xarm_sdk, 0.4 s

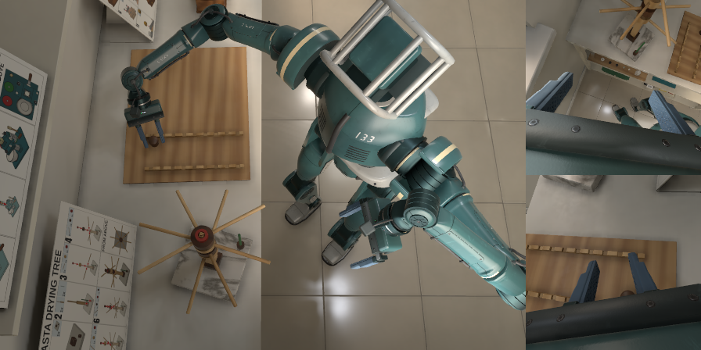R 465 -433 128, 24 63 -74, 93 -36 0, 43. L 313 218 475, 46 -27 -85, -52 -85 -1, 110. Base. Camera 652 295 1614, -24 -26 -94, -76 65 1
right.set_servo_cartesian([465.3, -433.4, 127.7, 179.9, -42.1, 69.0])
right.set_gripper_position(329)
left.set_servo_cartesian([312.8, 218.0, 474.6, -179.3, -32.1, -31.9])
left.set_gripper_position(850)
base.move(0.0, 0.0, 0.0)

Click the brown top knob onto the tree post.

right.set_servo_cartesian([454.1, -484.9, 84.0, 180.0, -40.3, 67.3])
left.set_servo_cartesian([312.9, 218.1, 474.5, -179.3, -32.1, -31.9])
base.move(-0.1, -0.1, 0.0)
